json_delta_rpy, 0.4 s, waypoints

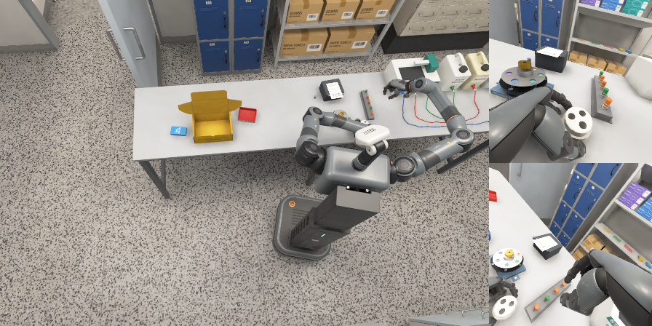R 623 -230 1132, -6 7 -100, 77 63 0, 9, tips 17 29 124, 25 64 125, 6 44 75, -13 40 67. L 527 -166 911, 47 -56 -68, -71 -70 9, 36, tips 18 -10 123, 27 -80 125, 6 -45 64, -14 -43 56. Base. Camera -555 451 2639, 38 3 -93, 17 -98 3

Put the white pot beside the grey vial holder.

{"right": {"position": {"x": 0.0, "y": 0.3, "z": 0.0}, "rotation": {"roll": -0.3, "pitch": 0.0, "yaw": 0.1}, "grip": 0.10, "thumb": {"thumb_x": 0.3, "thumb_y": -0.5, "thumb_z": 0.3}, "index": {"index_x": 0.3, "index_y": 0.2, "index_z": 0.1}, "middle": {"middle_x": 0.0, "middle_y": 0.1, "middle_z": -0.5}, "ring": {"ring_x": 0.1, "ring_y": 0.2, "ring_z": -0.2}}, "left": {"position": {"x": -0.4, "y": 0.3, "z": -0.1}, "rotation": {"roll": 0.3, "pitch": 0.1, "yaw": 0.2}, "grip": 0.55, "thumb": {"thumb_x": 0.0, "thumb_y": 10.8, "thumb_z": 0.0}, "index": {"index_x": 1.2, "index_y": -13.4, "index_z": 0.1}, "middle": {"middle_x": 0.0, "middle_y": 0.0, "middle_z": 6.3}, "ring": {"ring_x": 0.0, "ring_y": 2.2, "ring_z": 8.2}}, "base": {"forward": 0.2, "left": 0.0, "turn_left": 0.0}}
